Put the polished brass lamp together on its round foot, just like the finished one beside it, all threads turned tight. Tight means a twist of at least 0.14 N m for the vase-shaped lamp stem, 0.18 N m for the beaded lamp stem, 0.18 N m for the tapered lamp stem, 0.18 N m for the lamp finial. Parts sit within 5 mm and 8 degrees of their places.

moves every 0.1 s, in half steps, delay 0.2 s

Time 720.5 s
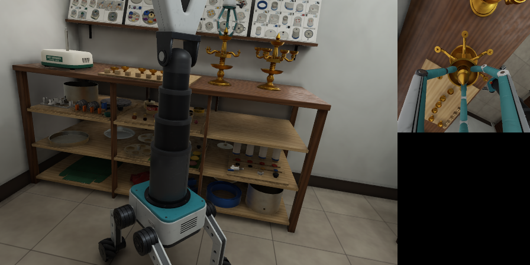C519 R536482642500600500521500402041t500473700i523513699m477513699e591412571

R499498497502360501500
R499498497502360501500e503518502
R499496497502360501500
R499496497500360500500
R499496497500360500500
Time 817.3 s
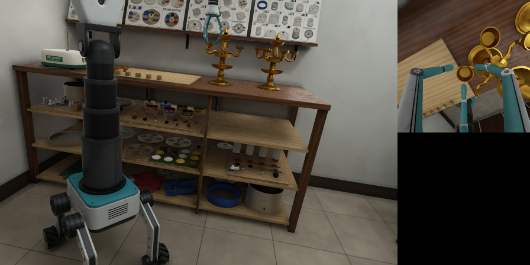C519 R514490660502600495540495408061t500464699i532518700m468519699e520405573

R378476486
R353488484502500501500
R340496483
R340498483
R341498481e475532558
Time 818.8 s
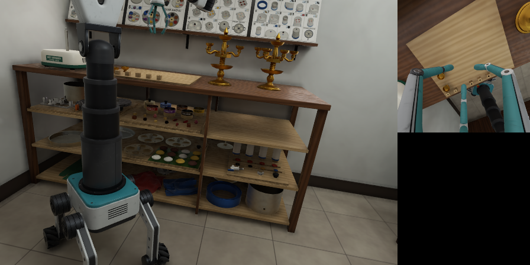C519 R426486653501600497540497408061t500464699i532518700m468519699e494447609

R354504483e398498551
R352518483502500501500e403484544
R368552484e428482530
R394588487503500502500e450492518
R435624489
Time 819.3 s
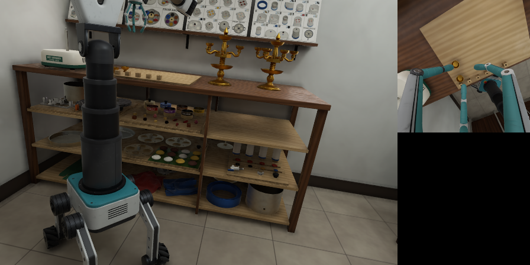C519 R395490651501600498540498408061t500464699i532518700m468519699e471447621

R469644492
R492650495
R499644497
R502620497
R500590496
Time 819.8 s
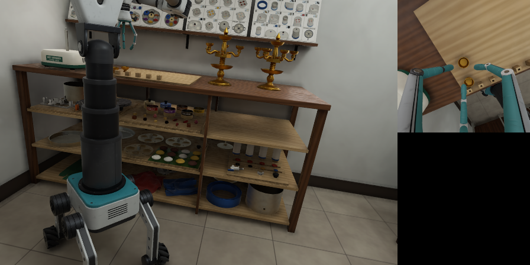C519 R386520650501600499540499408061t500464699i532518700m468519699e469454621

R499552497
hold
R499504497502500501500
hold
hold
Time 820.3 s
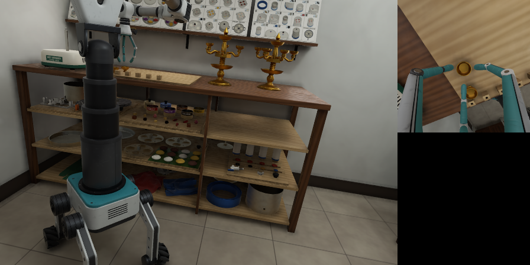C519 R386532650500600499540499408061t500464699i532518700m468519699e469458620

hold
hold
R499516497
R499536497
R499550497
R499544497
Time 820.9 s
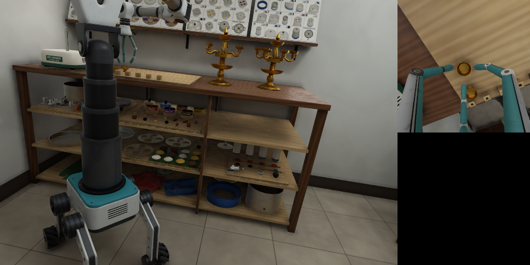C519 R386535650500600500540500408061t500464699i532518700m468519699e469459619

R500530496
R502516497
R501506498
hold
hold
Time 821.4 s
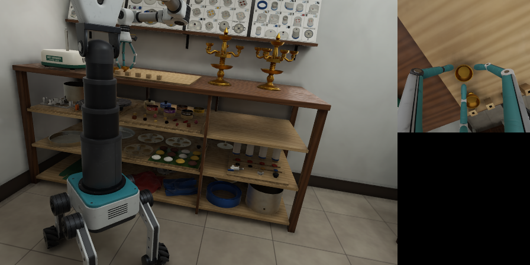C519 R386542650500600500540500408061t500464699i532518700m468519699e469461619

hold
hold
hold
R502496497
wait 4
Rt500505500i495497500m504497500
hold
Rm504497500
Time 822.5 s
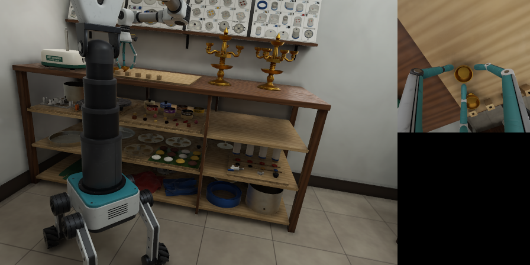C519 R386542650500600500540500408061t500464699i532518700m468519699e469461619

Rt500505500i495497500m505498500
Ri495497500m505498500
Rt500505500i495497500m505498500
Rt500499500i499500500m504497500
Rt500502499i496498498m503498499
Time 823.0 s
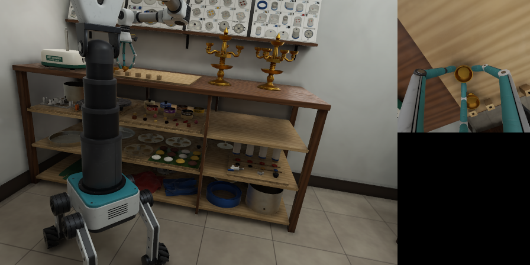C519 R386542650500600500540500408044t500471700i525514700m475515700e469461619

Rt500506498i491495497m508495497
R499498497t500512497i486492496m512493496
R499494497t500512497i485491496m514492496
R499490497
R499482497
R499476497
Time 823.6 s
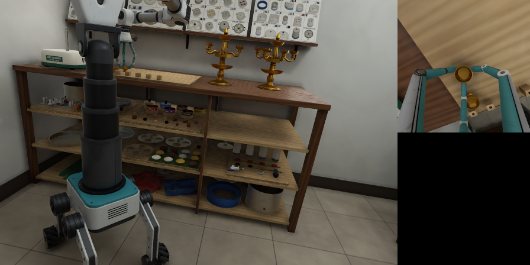C519 R386542650500600500540500408041t500472699i523513699m476514699e469461619

R499466497
R500458496
R500452496
R499454497
R499464497
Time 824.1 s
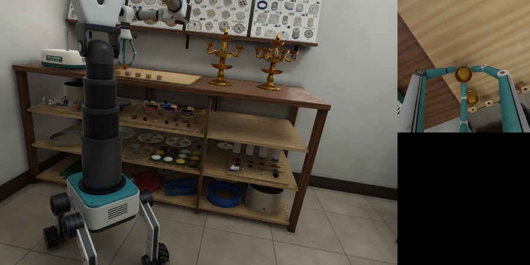C519 R386535650500600500540500408041t500472699i523513699m476514699e470459619

R499478497
hold
hold
hold
B499500499
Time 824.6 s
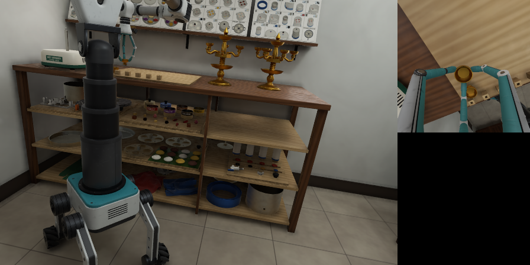C519 R386531650500600500540500408041t500472699i523513699m476514699e470457620

B493495489
B482486472
B472477456
B467473449
Ri487491496 B470475453
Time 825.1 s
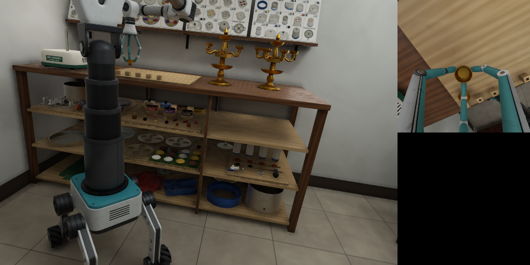C519 R404531649501600500533500406041t500472699i523513699m476514699e487457613

B479483467
hold
hold
hold
hold
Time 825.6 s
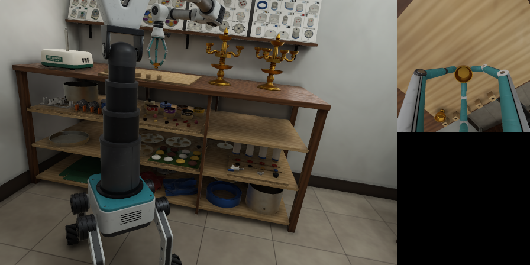C519 R432531648500600500524500403041t500472699i523513699m477514699e509458603

hold
hold
hold
hold
hold
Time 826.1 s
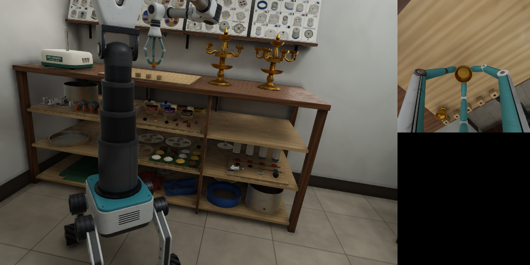C519 R432531647500600500524500403041t500472699i523513699m477514699e509457603

hold
R510468492
R526442488m513491496
R566424478500496500500
R600428467500494500500
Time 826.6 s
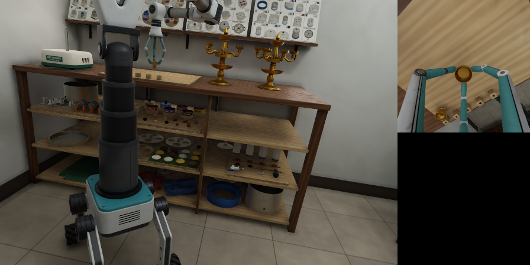C519 R434527647500600500524500403041t500472699i523513699m477514699e511456603

R627432458500492500500
R635434456500490500500
R638434455498490499500
R638434455498488499500
R636434454498488499500
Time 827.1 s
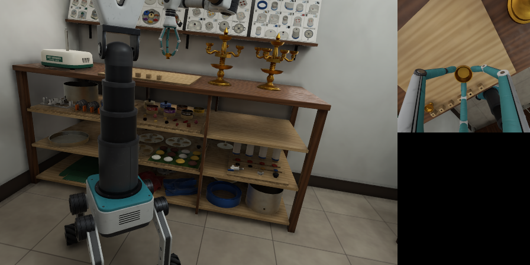C519 R463511638500600501531500405041t500472699i523513699m476514699e533442588

R636434454498486499500
R636434454498486499500
R638436455498488499500e561428380
R638436455498488499500e550434378
R637434457500488500500e539444380
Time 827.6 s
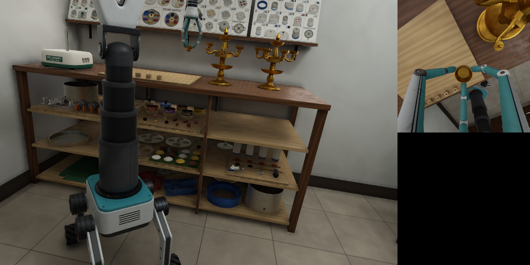C519 R493497628501600500540500408041t500472699i523513699m476514699e550423563

R638434455500488500500e530452384
R635436456500490500500e523462391
R630446457498492499500e517472404
R618462461498494499500e511482419
R582494472
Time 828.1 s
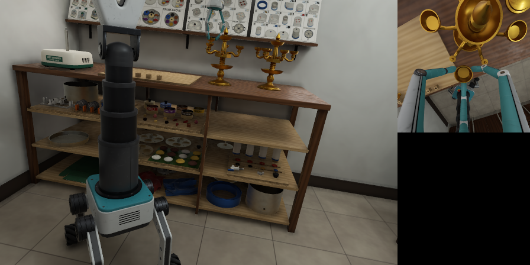C519 R523485618500600500547500412041t500472699i523513699m476514699e557413537

R544522483
R513532494
R501522498
hold
R497500498
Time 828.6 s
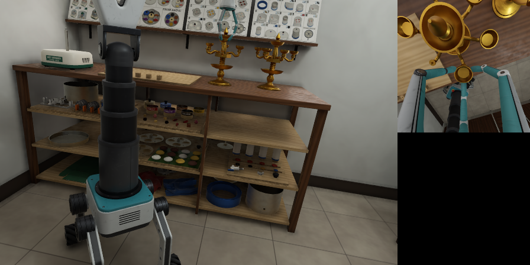C519 R531489615500600499548499412041t500472699i523513699m476514699e557412530

hold
hold
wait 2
R497496501
hold
hold
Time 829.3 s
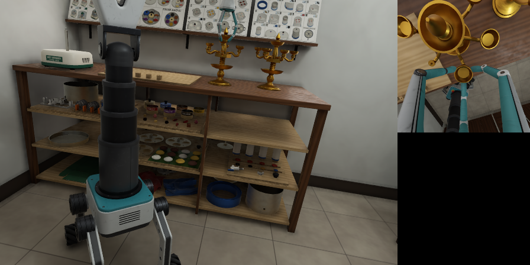C519 R531489615501600499548499412041t500472699i523513699m476514699e557412530

hold
hold
R499500497502500501500
R499504497
R500508496503500502500
R499510497
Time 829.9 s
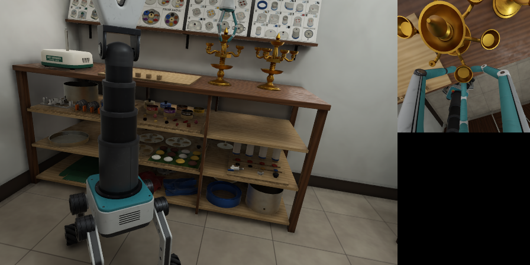C519 R531489616500600500548500412041t500472699i523513699m476514699e557412530

R499510497t500510498i488490496
R498508499
R498508499
R498510499
R498510499
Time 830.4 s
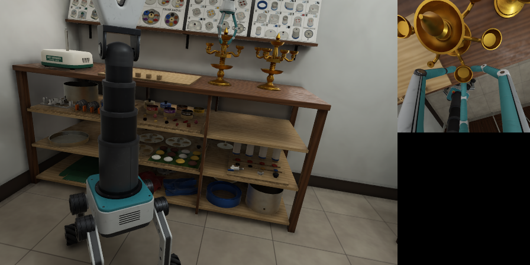C519 R531492616499600501548501412041t500472699i524512699m477513699e558413529

R498510499
R497508501
R498506499t500511498i487492496m513491496
R497502498501500498500
hold
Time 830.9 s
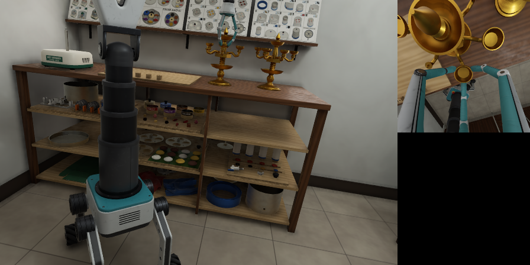C519 R531494615499600501548501412041t500472699i523512699m477514699e558413529

hold
R497498501
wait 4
R498498499
hold
hold
hold
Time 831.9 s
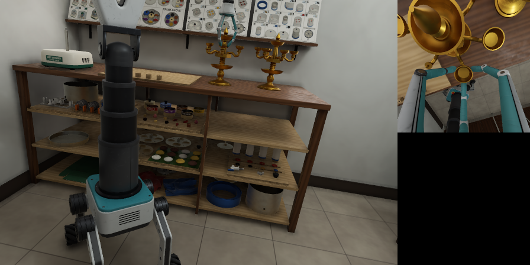C519 R531495615500600501548501412041t500472699i523513699m477513699e558413529

hold
hold
Rm513490496
hold
hold
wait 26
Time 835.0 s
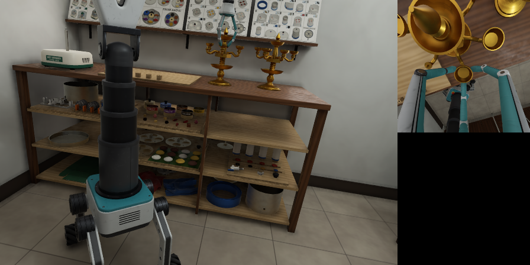C519 R531495615500600501548501412041t500472699i523513700m477513699e558413529

Ri488491497
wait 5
Rt500506499i493495498m507495498
Rt500501500i499500500m501499500
Rt500499500i501500500m499500500
Rt500498500i502501500m499501500
Rt500498500m499501500
R498496499t500497500i502501500m498501500
Rt500493500i507504500m493503500
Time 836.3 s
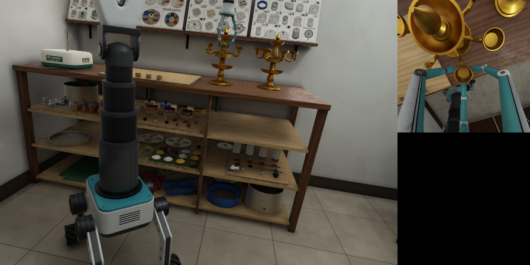C519 R531495615500600501548501412046t500470699i525514700m474515700e558413529

Rt500494500m494503500
hold
Rm499501500
R498496499
R498490499
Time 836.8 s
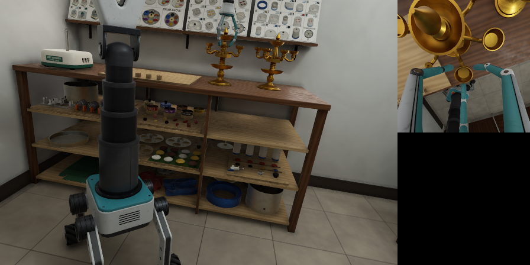C519 R531494616500600501548501412060t500463699i532518700m468518699e558413529

R497480498
R497468498
R497458498
R498454499e501502503
R498454499
R498456499
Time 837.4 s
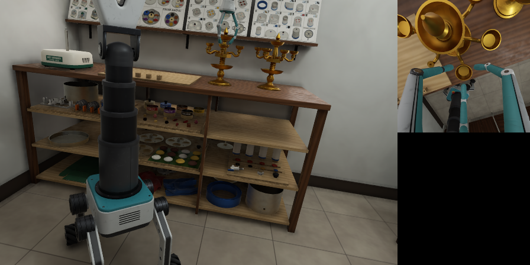C519 R531488616500600501548501412060t500463699i532518700m468518699e557412529

R497464498
R497478498
hold
hold
hold
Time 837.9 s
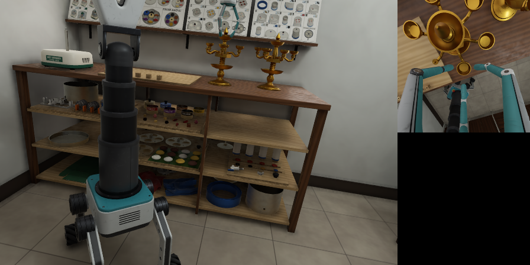C519 R531482615500600501548501412060t500463699i532518700m468518699e557411529

R498496499 B503502504
B511509518
B523519536
B531527548
B532528550
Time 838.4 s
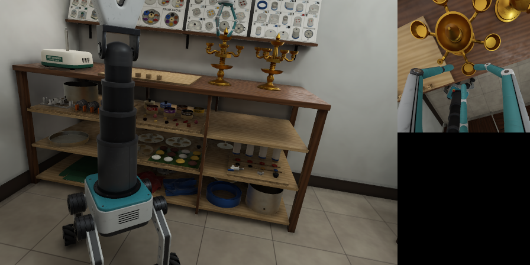C519 R521482622499600501553502415060t500463699i532518700m468518699e550411537

B527523542
B516512524
hold
hold
hold
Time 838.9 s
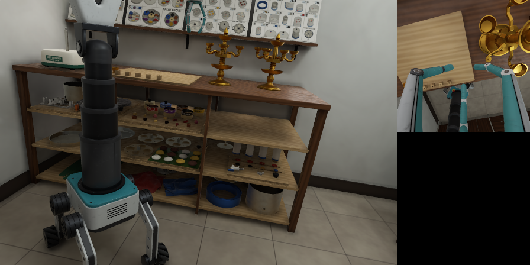C519 R488481635501600501562500422060t500463699i532518700m468518699e529411555

hold
hold
hold
hold
R496496495
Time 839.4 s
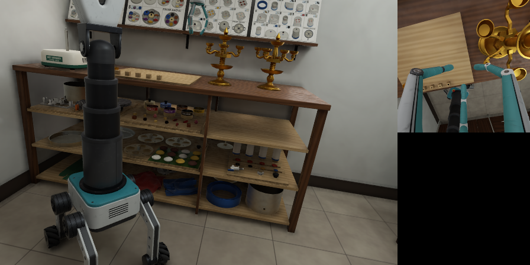C519 R490482636500600501562501422060t500463699i532518700m468518699e530411555

hold
hold
R481488497
R457482494500498500500
R418498490500496500500
